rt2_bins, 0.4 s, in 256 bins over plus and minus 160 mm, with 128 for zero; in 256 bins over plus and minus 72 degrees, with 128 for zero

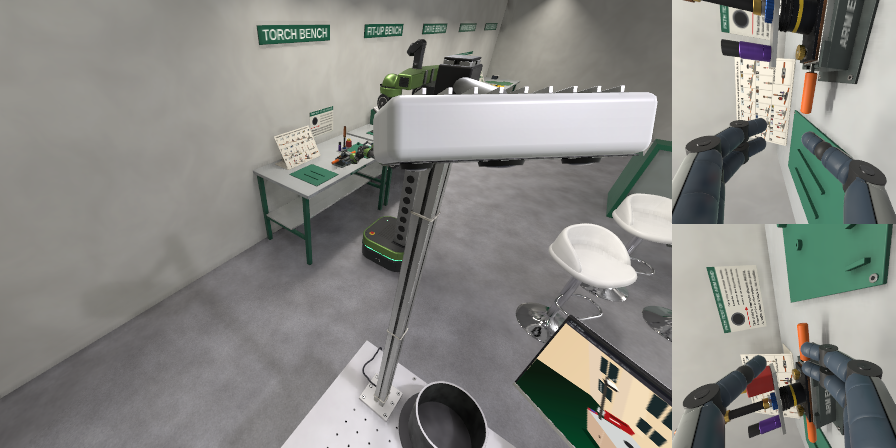R 488 -148 913, 96 -5 -28, -27 4 -96, 37, tips 0 -28 146, 12 26 147, -12 27 147. L 487 167 914, 97 -2 -23, -23 0 -97, 38, tips 0 28 145, 12 -27 147, -12 -27 147. Base. Camera -886 1934 1866, 51 -62 -59, -77 -64 1

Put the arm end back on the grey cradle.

0 127 128 129 128 128 128 179 128 128 128 128 128 128 128 128 128 128 128 129 128 128 128 178 128 128 128 128 128 128 128 128 128 128 128 128
